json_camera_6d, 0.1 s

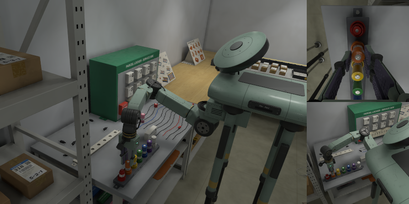R -122 283 1154, -8 90 43, -87 -27 40, 27. Base. Camera 857, 8 -90 -43
{"arm": {"position": [-0.122, 0.283, 1.154], "rotation": [-0.477, 0.342, -0.809, -0.875, -0.273, 0.400], "gripper": 0.027}, "base": [0.000, 0.000, 0.000]}

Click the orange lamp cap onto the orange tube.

{"arm": {"position": [-0.121, 0.279, 1.152], "rotation": [-0.478, 0.344, -0.808, -0.875, -0.268, 0.403], "gripper": 0.019}, "base": [0.000, 0.000, 0.000]}
